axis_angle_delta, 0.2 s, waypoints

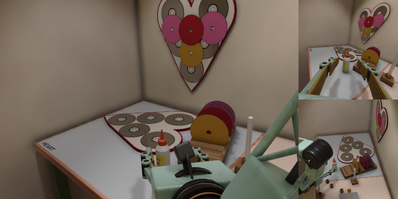R 554 -22 108, 62 75 -24, 77 -64 -1, 80. Camera 192 -330 411, 67 67 -32, 69 -72 -6

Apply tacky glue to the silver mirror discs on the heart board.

position: -0.4 0.3 -0.4; rotation: -0.45 0.22 0.87 2.1
